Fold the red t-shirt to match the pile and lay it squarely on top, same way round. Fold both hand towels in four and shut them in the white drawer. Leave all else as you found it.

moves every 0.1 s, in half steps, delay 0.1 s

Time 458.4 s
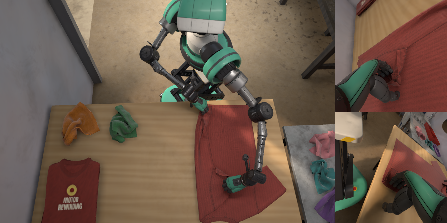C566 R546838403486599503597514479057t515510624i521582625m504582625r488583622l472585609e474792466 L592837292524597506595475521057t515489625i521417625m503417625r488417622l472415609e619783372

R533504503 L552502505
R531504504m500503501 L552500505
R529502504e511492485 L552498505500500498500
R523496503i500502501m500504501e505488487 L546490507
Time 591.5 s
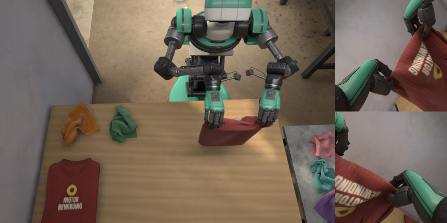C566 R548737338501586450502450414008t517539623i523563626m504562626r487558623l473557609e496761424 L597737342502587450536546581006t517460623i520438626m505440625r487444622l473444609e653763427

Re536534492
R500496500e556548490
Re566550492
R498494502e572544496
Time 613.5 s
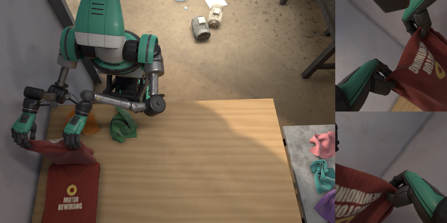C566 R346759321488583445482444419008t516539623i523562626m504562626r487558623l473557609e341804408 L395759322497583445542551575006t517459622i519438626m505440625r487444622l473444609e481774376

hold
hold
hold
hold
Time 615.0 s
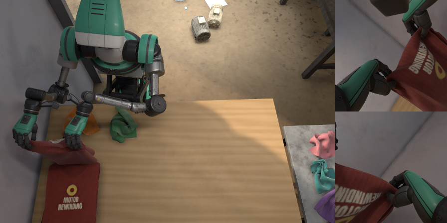C566 R347762321488583445482444419008t516539623i523562626m504562626r487558623l473557609e342806410 L396762321497583444542552574006t517459622i519438626m505440625r487444622l473444609e483776377

R502534484 L502532486
R501530480502500500500 L501532480502500500500
R499528476 L501528476
R500524472502500500500 L500526472502500500500
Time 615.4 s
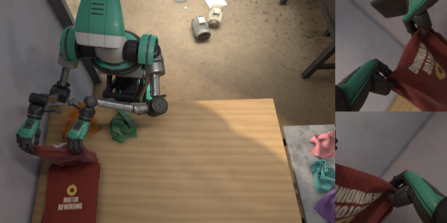C566 R347769316488583446482445418008t516539623i523562626m504562626r487558623l473557609e343809411 L396769317496583445542551575006t517459622i519438626m505440625r487444622l473444609e484780377

R500524470502502500500 L502524471502500500500
R502522469 L502522471
R500522472502500500500 L500522472502500502500
R500522472 L500524472
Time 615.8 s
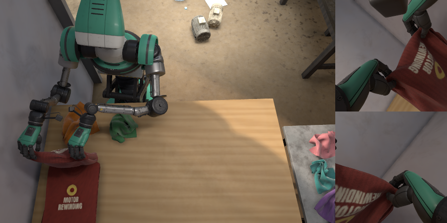C566 R347774311488584447481446418008t516539623i523562626m504562626r487558623l473557609e344809411 L397774312497584446542550575006t517459622i519438626m505440625r487444622l473444609e484781378

R500522472502500500500 L500524472502500500500
R502524471502500500500 L500524472504500499500e500498500
R502524471502500500500 L500524472
R500524472502500500500 L500522472502500500500
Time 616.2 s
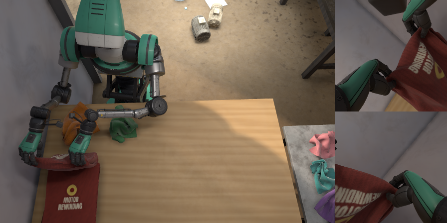C566 R348779305488585449482448417008t516539623i523562626m504562626r487558623l473557609e345808410 L397779306496585448542548577006t517459622i519438626m505440625r487444622l473444609e483781378

R500524472502500498500 L500524472502500500500
R500522470502500498500 L500524472
R500522470502500500500 L500524472502500502500
R500522472502502500500 L502524471502500500500
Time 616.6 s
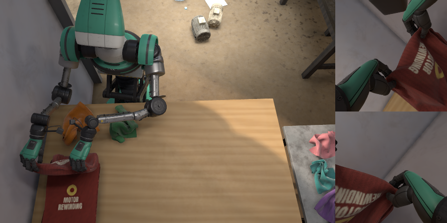C566 R348785299489587451481450416008t516539623i523562626m504562626r487558623l473557609e347807408 L397785300497586450542547578006t517459622i519438626m505440625r487444622l473444609e482783378

R501522474502502500500l500499500 L502522471502500500500
R501518478502500500500e497492492 L501518478502500500500
R502512482e489490495 L500512484
R499506492e490494499 L499506492
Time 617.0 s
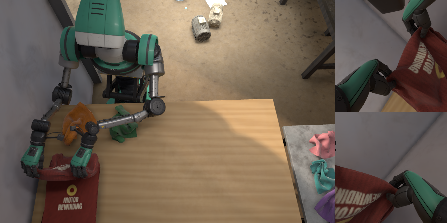C566 R348789294489587453481451415008t516539623i523562626m504562626r487558623l473556609e346805407 L397789295497587451542545578006t517459622i519438626m505440625r487444622l473444609e480783378

R500502498
hold
hold
hold
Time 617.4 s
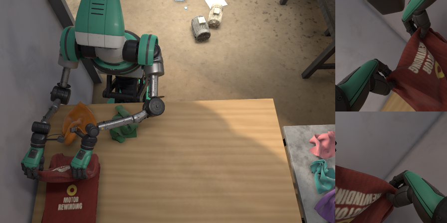C566 R348789294489587452481451415008t516539623i523562626m504562626r487558623l473556609e346805407 L397789295497587451542546578006t517459622i519438626m505440625r487444622l473444609e480783378

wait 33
R499504496 L501504494
R500508488 L500508488
R499516480 L499516480
R501520474498498500500 L501520476
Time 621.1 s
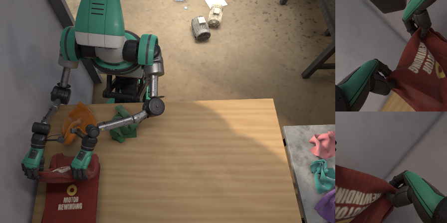C566 R348791292489587452481451415008t516539623i523562626m504562626r487558623l473556609e347805406 L397790293497587451542546578006t517459622i519438626m505440625r487444622l473444609e479783378

R500524472 L502526471498500500500
R500522472498498500500 L500524472
R501522474498498500500e493488495 L498524472
R501522474e485484494 L500524472498500500500
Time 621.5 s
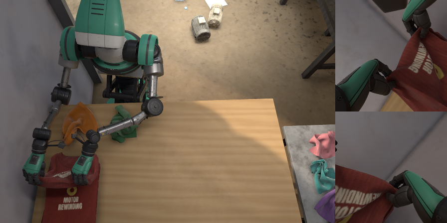C566 R348795287490587452482451415008t516539623i523562626m504562626r487558623l473556609e347803405 L397795287497587450542546578006t517459622i519438626m505440625r487444622l473444609e477784378

R498524472498498500500e489486493 L500524472
R500524472 L501526474
R500524472498498500500 L500522472
R500522472498498500500 L502524471498500500500
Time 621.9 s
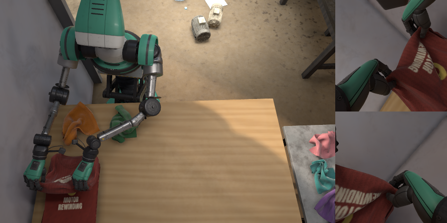C566 R348801281490587451484450415008t516539623i523562626m504562626r487558623l473556609e347801403 L397801282497587450543546578006t517459622i519438626m505440625r487444622l473444609e474784378

R500522472498496500500e501482490 L500522472
R501522474e495480491 L501524474
R499518478e495482493 L499518478
R500514484498500498500 L500514484498500500500
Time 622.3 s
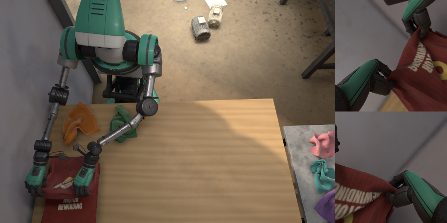C566 R348805275491586450485449415008t516539623i523562626m504562626r487558623l473556609e347797401 L397806276497586450543547577006t517459622i519438626m505440625r487444622l473444609e470784378

R501506492 L501504492
hold
hold
hold
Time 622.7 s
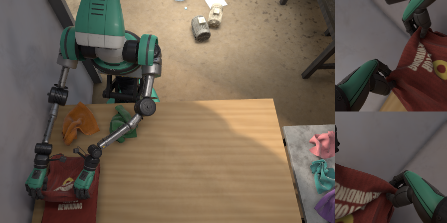C566 R348807274492586450485449415008t516539623i523562626m504562626r487558623l473556609e347796401 L397807274497586449543547577006t517459622i519438626m505440625r487444622l473444609e469784379

L500500500
hold
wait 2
R500496500 L500496502
R500494500e498506496 L500494500e505502495
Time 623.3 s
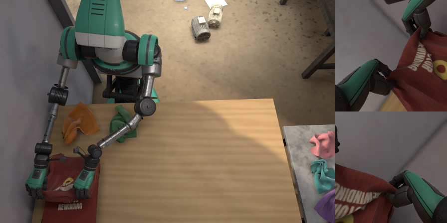C566 R348807274492586450485449415008t516539623i523562626m504562626r487558623l473556609e347796401 L397807274497586449543547577006t517459622i519438626m505440625r487444622l473444609e469784379

Re495516495 Le509510491
R500498502e491530493 L500498500e512522486
Re491536489 Le514530484
Re490540487 Le514536482
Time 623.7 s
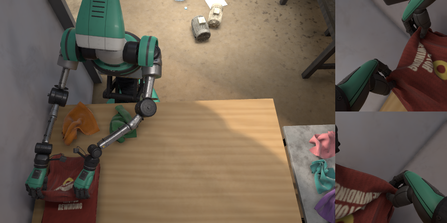C566 R348807274492586450485449415008t516539623i523562626m504562626r487558623l473556609e346801399 L397807274497586449543547577006t517459622i519438626m505440625r487444622l473444609e471787376

R498494502e490542483 Le514538480
R498496502e490542483 L500494502e512538480
Re490540483 L502496502e510536481
R500498502e492534485 Le508532483
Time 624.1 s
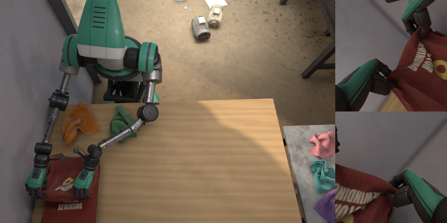C566 R348807274492586450485449415008t516539623i523562626m504562626r487558623l473556609e344810396 L397807274497586449543547577006t517459622i519438626m505440625r487444622l473444609e473795372

R500498502e494528487 L500500502e506526485
R500500502e497522490 Le503518490
R500500502e497512494 L500502500
Re500504498 L500498500
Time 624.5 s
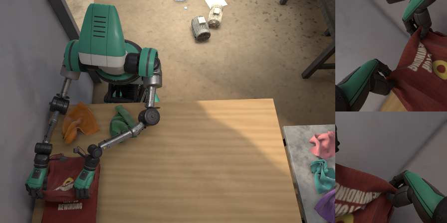C566 R348807274492586449485449415008t516539623i523562626m504562626r487558623l473556609e343814394 L397807274497586449542547577006t517459622i519438626m505440625r487444622l473444609e473799370

hold
hold
R500502500
hold
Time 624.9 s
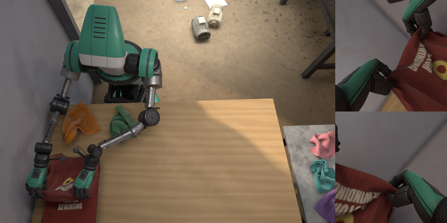C566 R348807274492586449485449415008t516539623i523562626m504562626r487558623l473556609e343814394 L397806274497586449542548577006t517459622i519438626m505440625r487444622l473444609e473799370

hold
hold
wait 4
R499504496500498502500 L499504496498498500500
R501510490498498502500 L501510490
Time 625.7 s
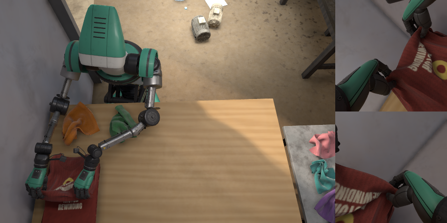C566 R348807273492586450485449415008t516539623i523562626m504562626r487558623l473556609e343814394 L397807274497586449542548577006t517459622i519438626m505440625r487444622l473444609e473799370

R500518482496496501500 L500520484498498500500
R499524476496496501500 L499524478496498501500
R499526474496494501500 L499528476496498501500
R501526474496494501500 L499526476494498501500
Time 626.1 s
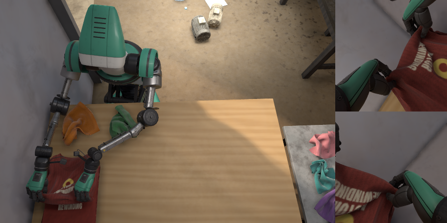C566 R348812269493585448488447416008t516539623i523562626m504562626r487558623l473556609e344813393 L397812270498585447541549577006t517459622i519438626m505440625r487444622l473444609e471800370

R501526474494494501500 L499526476494498501500
R501526474494494501500 L499528476494496501500
R499526474496494501500 L501528476
R501526474496494501500 L501528476496498501500
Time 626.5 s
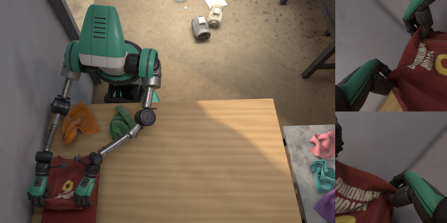C566 R348817264495583445492445417008t516539623i523562626m504562626r487558623l473556609e346812392 L397817265498583444540552576006t517459622i519438626m505440625r487444622l473444609e467801371

R501526474496496501500 L503526475496498501500
R501528474496496501500 L501528476496498501500
R499526474496496501500 L501528476496498501500
R501526476496494501500 L499528476496498501500e468486502
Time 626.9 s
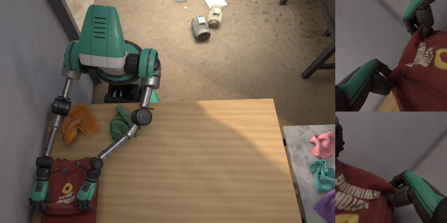C566 R348824258496582443495443418008t516539623i523562626m504562626r487558623l473556609e349808389 L397824259499582442539554575005t517459622i519438626m505440625r487444622l473444609e461800372

R501522480496496501500 L499524480496498501500e470482502
R500516486496498501500 L500514484e472484504
R501506492 L499508492e482492502
hold
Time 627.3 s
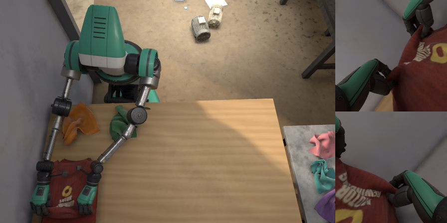C566 R348827255497581442497442419008t517539623i523562626m504562626r487558623l473556609e351803387 L397826257499581441538555575005t517459622i519438626m505440625r487444622l473444609e456797372

hold
hold
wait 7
R500502498492500499500 L502502498492498499500
R499504496486500500500t502525489i497481493 L501504496488498500500t501477490i501519494m500508497
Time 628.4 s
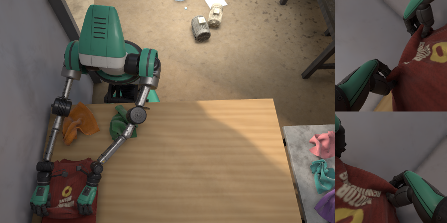C566 R348826255497581441497441419008t517539623i523562626m504562626r487558623l473556609e351804387 L397826256499581441538555574005t517459622i519438626m505440625r487444622l473444609e456797372

R499504496488500500500t501518493i497485495m501493497 L501504494488500500500t500484494i501515495m500506498
R499498494t501516494i498486495 L499498494t500487495i500514496m500506498e496492501
R499494496t500510496i499489496m500495498r500499499l500503500 L499496496t499492496i499510496m500504498r500499499l499498500e492486499
R501492496t499501499i500495498m500498499r500503499l500506500 L499492496t498500500i500505498m500501499r500497499l500495500e492486499
